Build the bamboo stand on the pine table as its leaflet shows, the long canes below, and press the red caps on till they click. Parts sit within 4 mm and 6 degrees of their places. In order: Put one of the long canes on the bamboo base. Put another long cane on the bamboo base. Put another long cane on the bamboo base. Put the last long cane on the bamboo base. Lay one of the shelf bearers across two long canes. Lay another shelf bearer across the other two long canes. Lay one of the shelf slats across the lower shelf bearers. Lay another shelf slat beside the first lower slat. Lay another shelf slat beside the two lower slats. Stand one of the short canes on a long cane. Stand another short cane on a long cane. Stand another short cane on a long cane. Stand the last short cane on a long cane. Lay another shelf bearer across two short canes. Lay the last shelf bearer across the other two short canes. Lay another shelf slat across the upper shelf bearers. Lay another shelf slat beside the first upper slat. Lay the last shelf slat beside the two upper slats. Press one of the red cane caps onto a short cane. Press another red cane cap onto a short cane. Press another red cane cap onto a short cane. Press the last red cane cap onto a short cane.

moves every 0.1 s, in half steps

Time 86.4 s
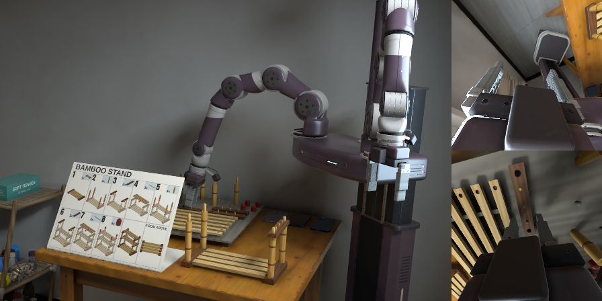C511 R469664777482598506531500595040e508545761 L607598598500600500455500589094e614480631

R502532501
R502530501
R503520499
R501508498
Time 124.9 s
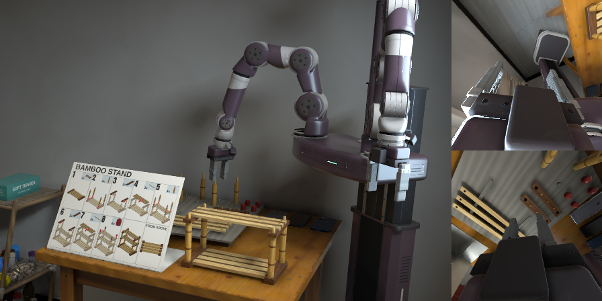C511 R495634766491599512580500560040e527514749 L607598598500600500455500589094e614479631

R486502610506516502500
R486502610506514502500
R486502610505514504500
R487502598505514504500
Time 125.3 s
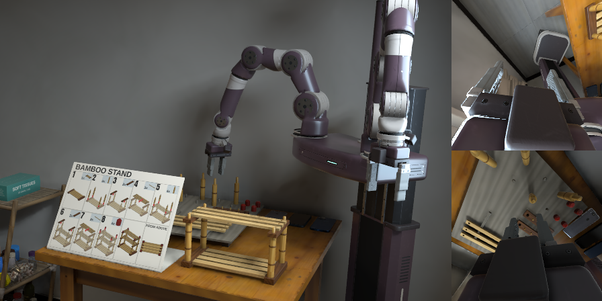C511 R492635792490598516587500550040e526517763 L607598598500600500455500589094e614479631

R489502579504512501500
R493500553504508501500
R498498523
hold
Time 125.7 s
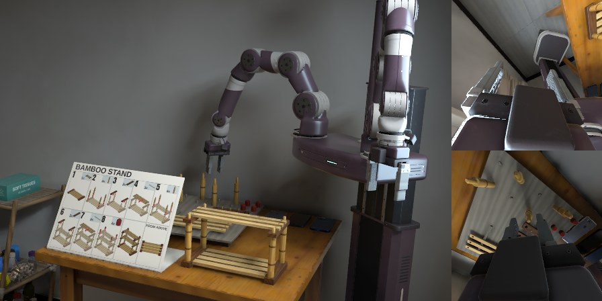C511 R491636801490598518589500546040e525520769 L607598599500600500455500589094e614479631

hold
hold
hold
hold
R501498498
